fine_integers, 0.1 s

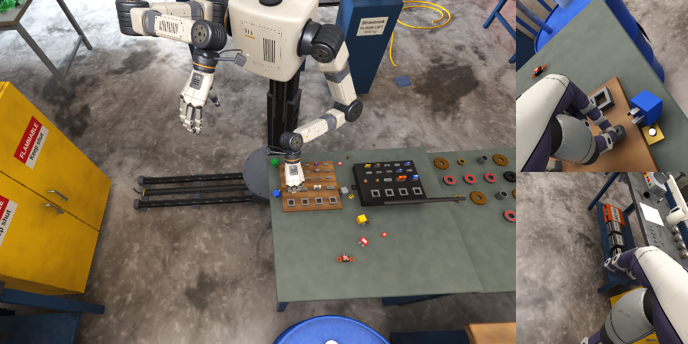R 521 19 1380, 0 0 -100, 100 0 0, 96, tips 15 -12 123, 21 106 124, 4 106 125, -13 107 122, -28 104 102. L 407 267 921, 3 3 -100, -84 -54 -5, 0, tips 15 -38 124, 16 -54 125, 6 -44 72, -10 -40 64, -21 -39 58. Base. Camera 943 439 2019, -43 -26 -86, -46 89 -4
52079,1884,137953,-22220,-22201,-1,9600,1496,-1203,12307,2111,10564,12424,396,10632,12533,-1254,10667,12163,-2812,10436,10223,40686,26663,92053,-27137,14871,-204,0,1505,-3831,12365,1635,-5371,12512,649,-4378,7191,-992,-4028,6389,-2141,-3928,5760,0,0,0

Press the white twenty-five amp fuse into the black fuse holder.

52060,1875,137967,-22221,-22201,-4,9600,1492,-1200,12307,2112,10562,12425,393,10631,12533,-1256,10666,12164,-2813,10435,10224,40684,26663,92305,-27133,14869,-209,0,1607,-5059,11964,1810,-4242,12039,649,-4378,6898,-991,-4027,6101,-2074,-3922,5641,5,-8,2
